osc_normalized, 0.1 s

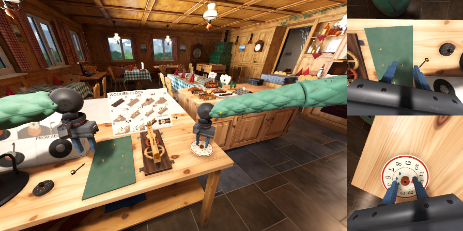R 668 -228 39, 0 0 -100, 54 84 0, 40. L 562 303 150, 0 0 -100, 2 100 0, 43. Base. Camera 151 -9 497, 89 -9 -45, -10 -99 0

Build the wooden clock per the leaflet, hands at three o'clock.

[-0.001, 0.001, -0.017, 0.000, 0.000, 0.000, 0.27, 0.000, 0.002, -0.001, 0.000, 0.000, 0.000, 0.22, 0.000, 0.000, 0.000]
